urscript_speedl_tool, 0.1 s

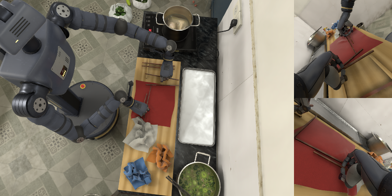R -14 1246 323, 8 100 -3, 94 -9 -32, 0, tips 17 36 106, 19 53 108, 7 44 64, -10 41 58, -22 41 52. L 112 1216 526, -1 100 -8, 14 8 99, 0, tips 18 -37 106, 19 -53 108, 7 -44 64, -10 -42 58, -22 -41 52. Base. Camera 2007, 1 95 31, 100 -1 0

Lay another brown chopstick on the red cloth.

speedl(in_tool([0.076, 0.001, -0.014, 0.00, 0.00, -0.09]), a=5) # right
rq_move(255) # right
set_thumb([0.000, 0.000, 0.000]) # right
set_index([0.000, 0.000, 0.000]) # right
set_middle([0.000, 0.000, 0.000]) # right
set_ring([0.000, 0.000, 0.000]) # right
set_little([0.000, 0.000, 0.000]) # right
speedl(in_tool([0.000, 0.000, 0.000, 0.00, 0.00, 0.00]), a=5) # left
rq_move(255) # left
set_thumb([0.000, 0.000, 0.000]) # left
set_index([0.000, 0.000, 0.000]) # left
set_middle([0.000, 0.000, 0.000]) # left
set_ring([0.000, 0.000, 0.000]) # left
set_little([0.000, 0.000, 0.000]) # left
set_base([0.000, 0.000, 0.00])
